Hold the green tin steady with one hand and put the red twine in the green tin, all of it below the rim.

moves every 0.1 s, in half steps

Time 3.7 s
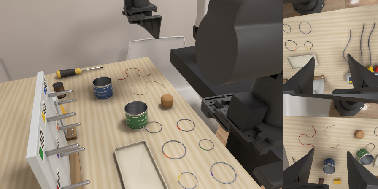C534 R507566429500600499527499404075 L544566296500600499526499403075

hold
R494510509 L500502510501504504500
R486528522500500500460 L496506525502510510500
R475548537500502497460 L492510545503518518500
R465564554499504496460 L489512564503524525500
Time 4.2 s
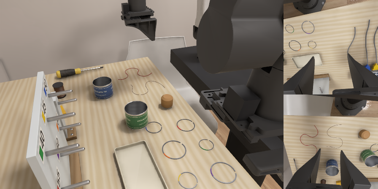C534 R503571434500600499526499404034 L543568302493600500519502402075

R458570561499504496480 L488512574505528528500
R459572563499504496500 L488514577505528528500
R459572563 L488516577505528528500
R461572566498504497500 L489516578505528528500
R464572567 L490516576504528527500
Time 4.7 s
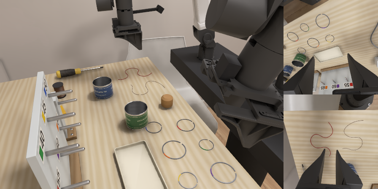C534 R492587450500600498523498403025 L540571319472596508493506400075

R463574565498504497500 L488516577504528527500
R459568560497504500500 L488516577502526528500
R456560555497504502500 L488516577502526528500
R461548545 L487516575502528528500
R467536533498502501500 L487514572502528528500
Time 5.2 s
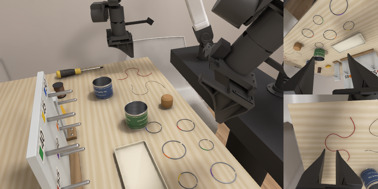C534 R484601464500600498521498402025 L536575338455587519468505405075

R475522520 L489512568502528528500
R482512510 L490510563501526526500
L492510552501520522500
L495508538501516516500
L496506522
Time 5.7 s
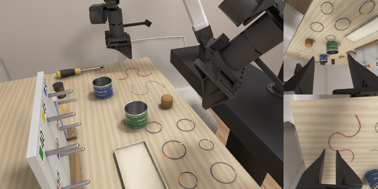C534 R482602465500600498520498402025 L535578351446579529452500412075

L497502510500506507500
hold
hold
R493506500 L498502501
R497520502 L485514506
